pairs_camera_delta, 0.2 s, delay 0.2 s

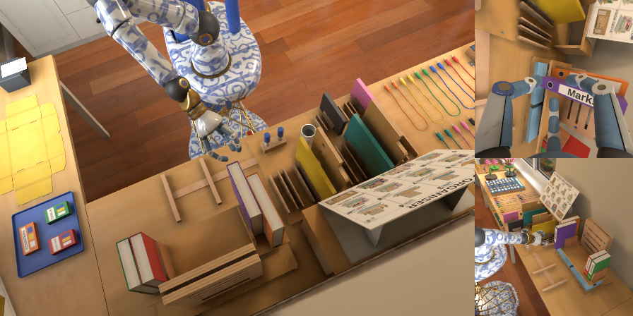R -19 -22 1011, 62 74 26, -9 40 -91, 44, tips 0 -30 147, 26 15 146, -26 15 146. Base. Camera 1129, -9 -42 -90

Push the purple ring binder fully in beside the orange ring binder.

position x=+21 y=+41 z=-26 rotation rx=-0.5 ry=+0.2 rz=+0.0 thumb thumb_x=+0 thumb_y=+0 thumb_z=+0 index index_x=+0 index_y=+0 index_z=+0 middle middle_x=-1 middle_y=+0 middle_z=+0 | base forward=+0 left=+0 turn_left=+0.0
